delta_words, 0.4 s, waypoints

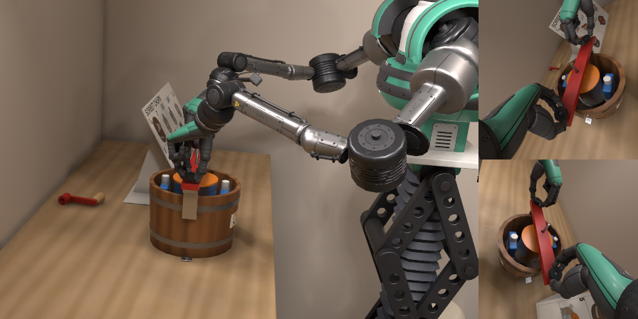R -56 435 1548, 1 100 1, -67 1 -74, 23, tips 14 28 124, 24 66 125, 6 66 125, -9 40 59, -21 40 54. L -65 437 1301, 0 100 0, 69 -1 -72, 24, tips 16 -28 124, 24 -67 125, 6 -66 124, -10 -40 59, -21 -40 54. Base. Camera 645, 2 29 96, 100 -8 0

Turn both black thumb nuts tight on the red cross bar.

R up 2 near 1 cw 52 close 15t504518495i498489497m500492497r499500498l500501497 L left 1 up 2 cw 52 close 15t501485496i499512497m500508498r500498497l500499498 B500500500
